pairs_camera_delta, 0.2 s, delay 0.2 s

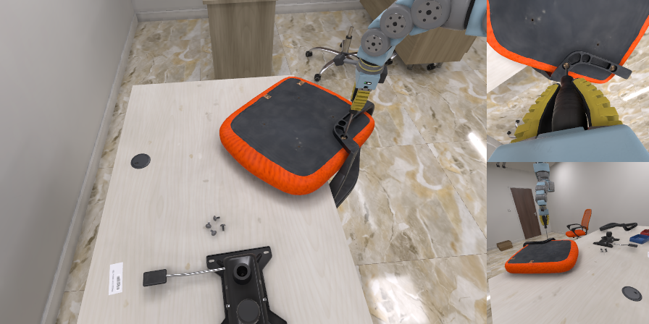R 342 -178 916, 3 58 81, 20 -80 56, 17. Base. Camera 854, -2 -63 -78

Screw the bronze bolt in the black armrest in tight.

position x=+1 y=-1 z=+0 rotation rx=+0.1 ry=-29.5 rz=-36.8 grip=-13 | base forward=+0 left=+0 turn_left=+0.0
